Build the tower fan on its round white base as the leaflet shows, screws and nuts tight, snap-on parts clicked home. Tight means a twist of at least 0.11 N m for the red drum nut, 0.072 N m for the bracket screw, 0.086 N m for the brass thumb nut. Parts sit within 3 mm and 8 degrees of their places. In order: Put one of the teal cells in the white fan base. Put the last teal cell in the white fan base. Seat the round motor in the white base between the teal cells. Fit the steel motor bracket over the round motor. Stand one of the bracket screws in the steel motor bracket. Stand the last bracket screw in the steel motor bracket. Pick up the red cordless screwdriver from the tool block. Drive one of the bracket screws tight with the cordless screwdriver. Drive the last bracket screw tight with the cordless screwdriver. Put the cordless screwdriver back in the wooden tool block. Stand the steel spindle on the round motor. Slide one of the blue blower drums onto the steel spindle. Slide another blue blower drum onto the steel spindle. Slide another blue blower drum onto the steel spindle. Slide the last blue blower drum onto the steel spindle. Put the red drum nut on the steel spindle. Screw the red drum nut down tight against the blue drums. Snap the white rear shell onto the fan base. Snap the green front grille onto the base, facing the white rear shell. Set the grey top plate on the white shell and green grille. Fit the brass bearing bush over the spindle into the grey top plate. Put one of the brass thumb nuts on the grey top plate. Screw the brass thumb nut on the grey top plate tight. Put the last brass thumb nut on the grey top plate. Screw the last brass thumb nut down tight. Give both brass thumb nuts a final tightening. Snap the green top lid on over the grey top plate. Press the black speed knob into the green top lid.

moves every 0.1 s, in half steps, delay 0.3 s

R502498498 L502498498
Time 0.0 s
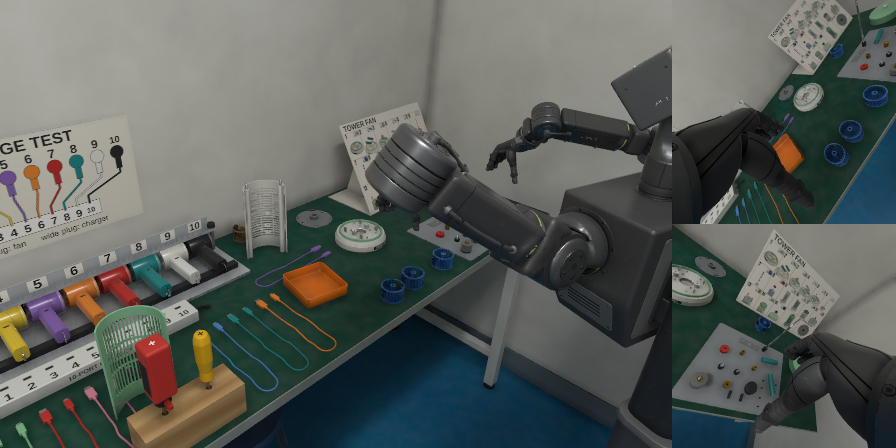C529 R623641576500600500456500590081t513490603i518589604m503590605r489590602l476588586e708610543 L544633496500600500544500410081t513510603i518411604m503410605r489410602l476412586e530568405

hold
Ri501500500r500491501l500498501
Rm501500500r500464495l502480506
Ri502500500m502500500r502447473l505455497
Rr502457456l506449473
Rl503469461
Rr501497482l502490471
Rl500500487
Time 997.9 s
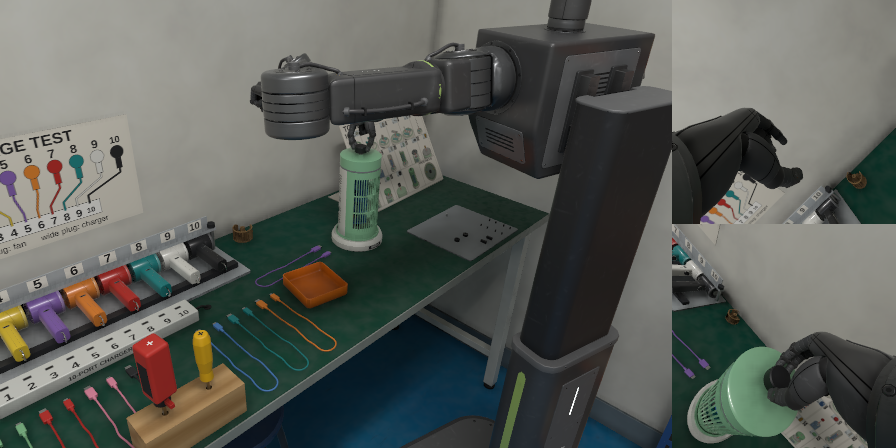C529 R526625583498600499417499556026t512520604i520558605m504558605r492535547l482535543e621575585 L470591536476591535550542425023t513485604i513436605m506463562r492467555l482467550e492553427

hold
R504498498
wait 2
R504500498
R504504498
R504508498
R504510498i498485496r500501500
R504510498
R504510498
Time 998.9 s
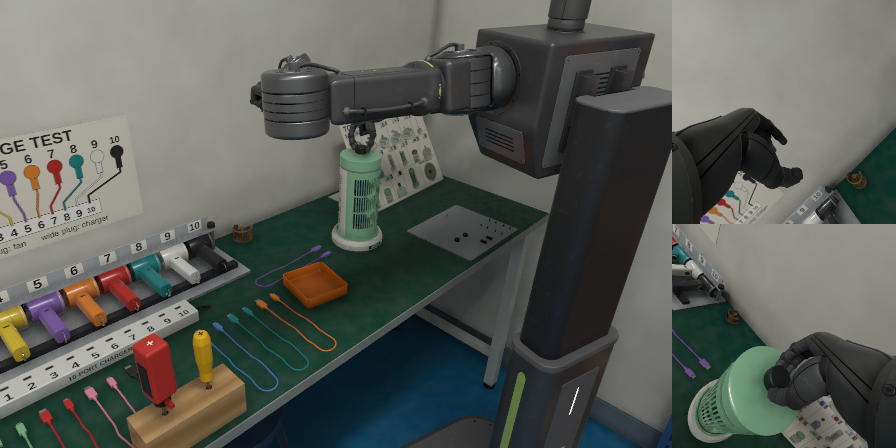C529 R526626583498600499417499556026t512520604i520558605m504558605r492535547l482535543e622575585 L470591536476591535550542425023t513485604i513436605m506463562r492467555l482467550e492553427

R504510498
hold
hold
R504510500m501488495
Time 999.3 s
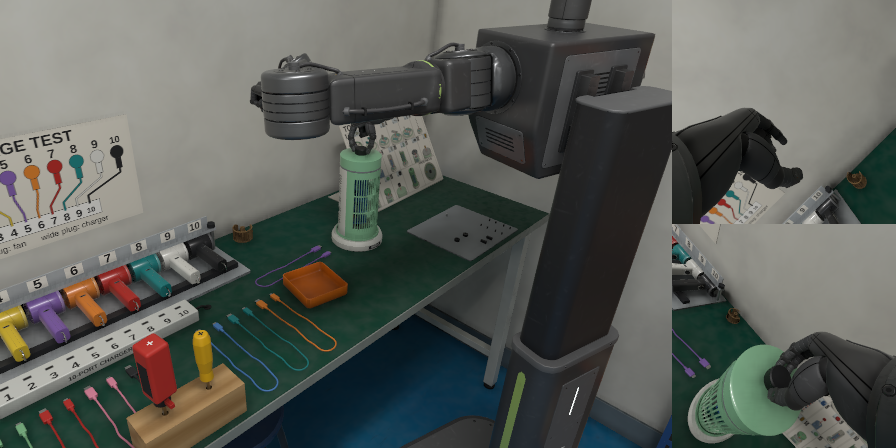C529 R526627583498600499417498556026t512520604i520558605m504558605r492536547l482535543e622576585 L470591536476591535550542425023t513485604i513436605m506463562r492467555l482467550e492553427

R504510500
R504512498
R504512498
hold
hold
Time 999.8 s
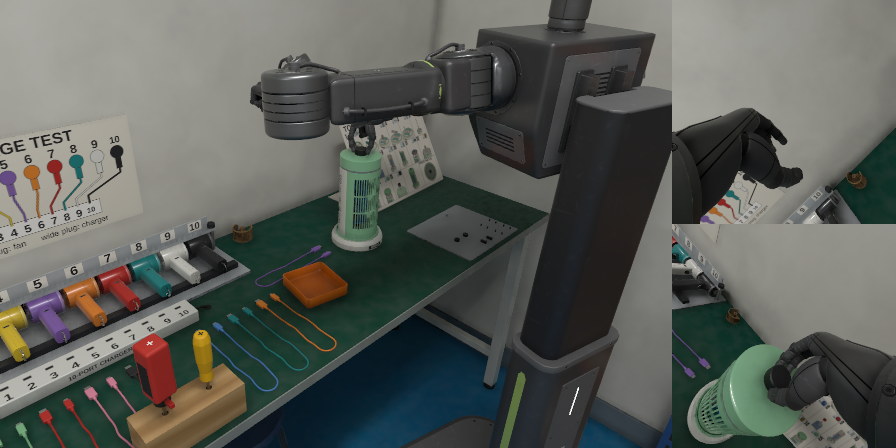C529 R526627583498600499417498556026t512520604i520558605m505558605r492536547l482535543e622576585 L470591536476591535550542425023t513485604i513436605m506463562r492467555l482467550e492553428

hold
R504510498
R504506498
R504504498
R504502498
hold
Ri497485495m500489497
hold
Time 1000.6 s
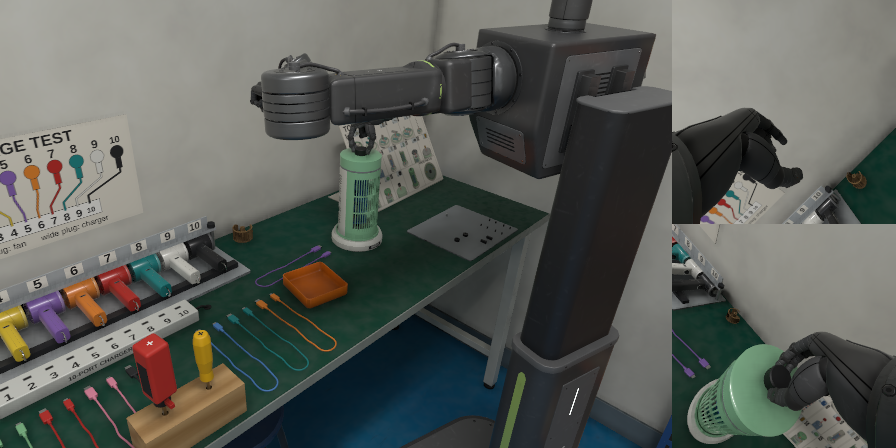C529 R526627583498600499417498556026t512520604i520558605m506558604r492536547l482535543e622576585 L470591536476591535550542425023t513485604i513436605m506463562r492467555l482467550e492553428

hold
R504502498
R504498498
R504496498
R504494498
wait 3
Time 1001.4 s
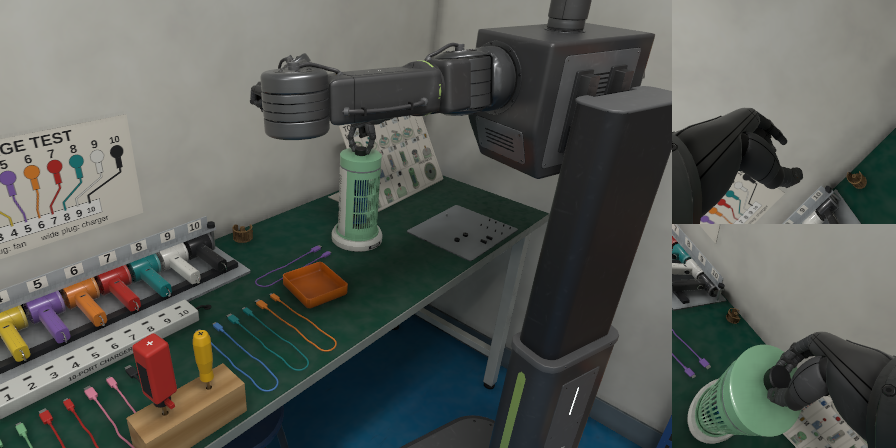C529 R526627583498600499417499556026t512520604i519558605m506559605r492536547l482535543e622576585 L470591536476591535550542425023t513485604i513436605m506463562r492467555l482467550e492553427

R504498498
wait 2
R502500498t501512497i499492498m500494498
Rt500499500i500499500m500499500
Ri500501500m500501500
Rt500499500i500502500m500502500
Rt500499500i500502500m500502500
R504498498t500498500i500503500m500503500
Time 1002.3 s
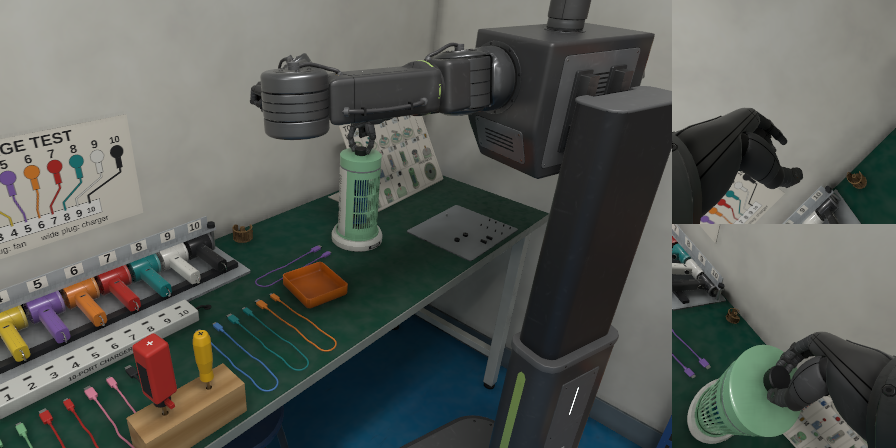C529 R526627583498600499417499556029t512518604i520559605m506559605r492536547l482535543e622576585 L470591536476591535550542425023t513485604i513436605m506463562r492467555l482467550e492553427

Rt500492500i500508500m500508500r500499503l500499503
Rt501494500i500506500m500507500
Rm500504500r500498506l501498505
Rr500499503l500500503
Rr500500503l500500502
Rr500500502l500500501
